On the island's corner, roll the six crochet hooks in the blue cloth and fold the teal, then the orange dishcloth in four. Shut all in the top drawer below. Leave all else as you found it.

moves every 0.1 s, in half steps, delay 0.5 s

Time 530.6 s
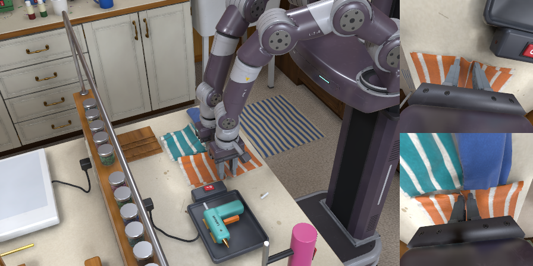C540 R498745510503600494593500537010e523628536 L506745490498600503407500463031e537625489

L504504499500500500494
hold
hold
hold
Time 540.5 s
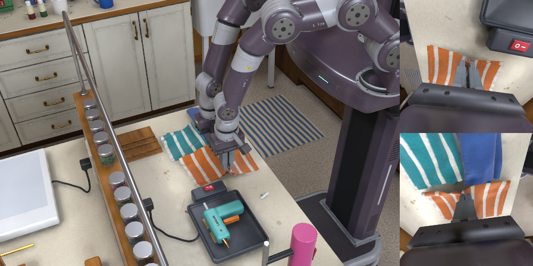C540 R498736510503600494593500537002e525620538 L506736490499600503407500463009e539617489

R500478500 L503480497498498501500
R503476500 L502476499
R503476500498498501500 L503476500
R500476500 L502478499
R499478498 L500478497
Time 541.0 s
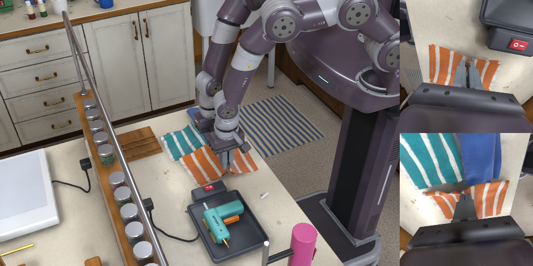C540 R498735510503600494593499537002e525619538 L506735490499600503407500463009e540616489

R499480498 L500478497
R499478498 L500478497
R500478500 L500480497
R500480500 L499480498
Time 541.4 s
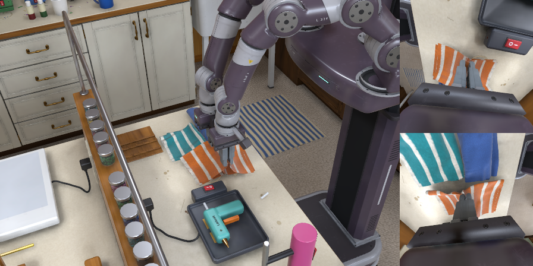C540 R498731510502600494593500538002e526616538 L506731490499600502407500462009e541613489

R499480498 L499480498
R499480498 L500480497
R499480498 L500480497
R499480498 L497480497
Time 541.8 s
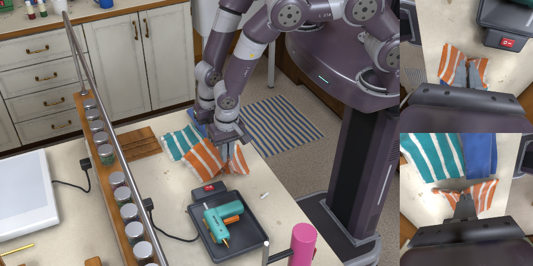C540 R497726510502600493593500538002e527612539 L506726489499600502407500462009e542609488

R496482498 L497482497
R496482498 L497482497
R496482498 L496482495
R496482495 L495482494
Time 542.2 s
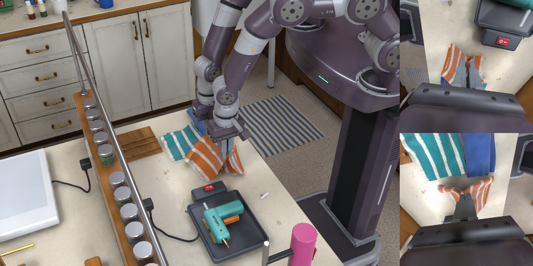C540 R497722509502600493593500538002e527609540 L505722489499600502407500462009e543606488

R493482495 L495484494
R495482497500500500500 L495484494
R495484497 L493484495
R493484495 L493484495
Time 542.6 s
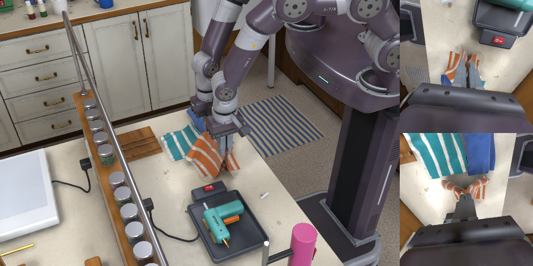C540 R496718509502600493593500538002e528607540 L504718488499600502407500462009e545603488

R492486496 L495486494
R492486496 L495486494
R493488495498500501500 L493486495498500501500
R492488496500500503500 L493488495
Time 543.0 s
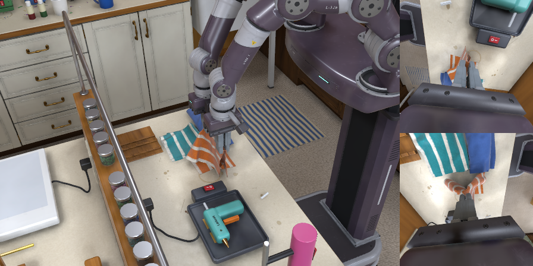C540 R494715507503600493593500538002e528605541 L503715487499600502407500462009e545602487

R491488495498500504500 L491488495498500504500
R491488495498500504500 L491488495
R489488496 L489490493498500504500
R488490494500500503500 L489490493
